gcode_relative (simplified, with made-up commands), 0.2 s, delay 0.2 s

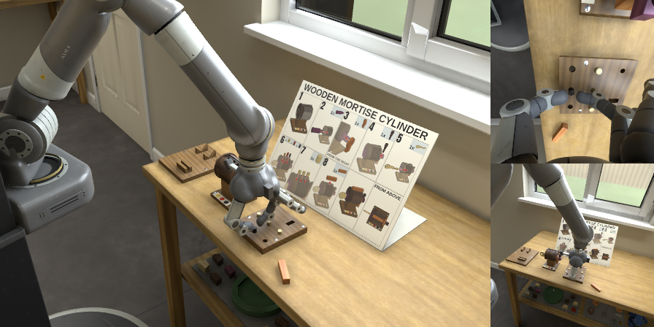R 375 -404 834, 5 -1 -100, 97 -22 5, 13, tips 0 -19 158, 30 124 157, 0 17 161, -30 122 159. Camera -364 -1014 1597, 64 56 -52, 66 -75 0

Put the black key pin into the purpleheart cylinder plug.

G91 G1 X0.0 Y0.0 Z0.0 A0.0 B0.0 C0.0 S0.4
M100 (thumb) 0.0 1.3 -0.5
M100 (middle) 0.0 -2.2 -0.4
